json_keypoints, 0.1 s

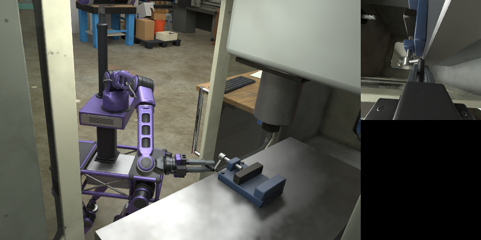R 521 -537 967, 98 20 -1, -1 0 -100, 17. Camera 415 -1505 1608, -2 90 -43, 99 7 9
{"arm": {"points": [403.0, -560.8, 967.8, 520.7, -536.5, 985.2, 520.4, -536.6, 948.1]}}

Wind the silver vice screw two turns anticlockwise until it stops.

{"arm": {"points": [388.5, -571.7, 996.4, 506.4, -549.6, 1013.6, 506.4, -549.4, 979.5]}}
